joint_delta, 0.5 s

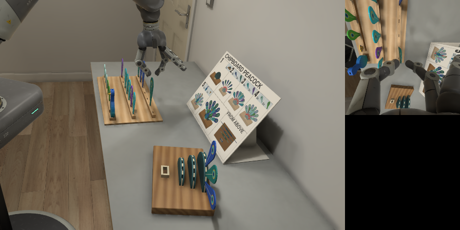R joints -50 35 12 86 -30 63 22, 404 537 189, 11 5 -99, 88 46 12, 14, tips 0 -20 176, 30 125 157, 0 17 178, -30 122 159. Torso joints 752. Base. Camera 672 -567 694, -12 84 -53, 97 21 11

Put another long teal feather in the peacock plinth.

R501510500507503479505501t500500500i500500500m500500500r500502498 B500500500
